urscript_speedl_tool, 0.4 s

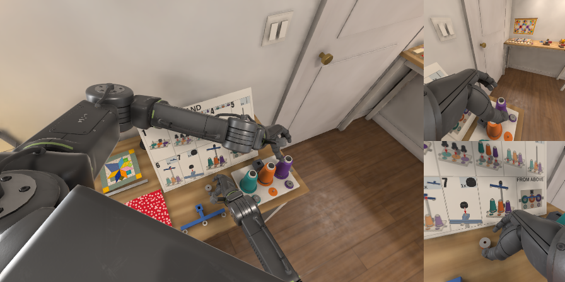R 2 706 268, -57 81 15, 24 0 97, 26, tips 13 13 105, 12 66 105, 5 37 62, -8 34 55, -18 33 50. L 208 477 293, 58 78 -24, -39 0 -92, 55, tips 12 -5 105, 20 -73 105, 6 -73 105, -8 -34 56, -18 -33 50. Base. Head 23 56. Camera 741, 0 83 56, 100 0 0

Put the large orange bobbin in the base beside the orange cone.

speedl(in_tool([-0.003, -0.001, 0.035, 0.00, 0.00, 0.00]), a=5) # right
rq_move(202) # right
set_thumb([0.000, 0.013, -0.004]) # right
set_index([0.002, -0.015, -0.002]) # right
set_middle([0.000, 0.000, -0.004]) # right
set_ring([0.000, 0.001, -0.002]) # right
set_little([0.002, 0.000, 0.000]) # right
speedl(in_tool([0.000, 0.000, 0.000, 0.00, 0.00, 0.00]), a=5) # left
rq_move(81) # left
set_thumb([0.000, 0.000, 0.000]) # left
set_index([0.000, 0.000, 0.000]) # left
set_middle([0.000, 0.000, 0.000]) # left
set_ring([0.000, 0.000, 0.000]) # left
set_little([0.000, 0.000, 0.000]) # left
set_base([0.000, 0.000, 0.000])
set_head([0.00, 0.00])
